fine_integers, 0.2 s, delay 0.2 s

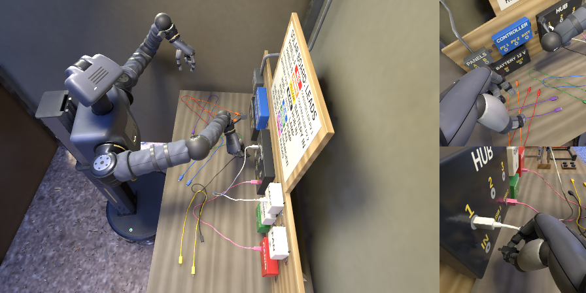R 644 -90 115, 61 -16 -77, -26 -97 0, 0, tips 15 37 125, 16 59 126, 7 45 63, -10 43 56, -22 42 51. L 388 285 363, -7 -25 -97, -96 27 0, 24, tips 15 -20 125, 16 -74 126, 6 -44 74, -10 -41 66, -21 -39 60. Base. Camera 371 -689 1116, 12 55 -83, 99 -15 5
64376,-8982,11499,28551,-3755,10204,44,1501,3658,12468,1579,5867,12623,665,4538,6257,-975,4258,5568,-2195,4160,5087,38760,28548,36284,17705,-23251,2330,2413,1538,-1970,12470,1557,-7379,12579,647,-4388,7411,-989,-4063,6551,-2143,-3873,5987,0,0,0

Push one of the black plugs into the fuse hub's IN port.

64906,-9145,11289,28549,-3704,10304,10,1698,5352,11869,1884,4067,11924,658,4499,6310,-1075,4358,5468,-2161,4161,5089,38753,28524,36276,17701,-23252,2333,2434,1532,-1886,12469,1551,-7365,12579,647,-4392,7425,-993,-4070,6515,-2120,-3869,5990,0,0,3
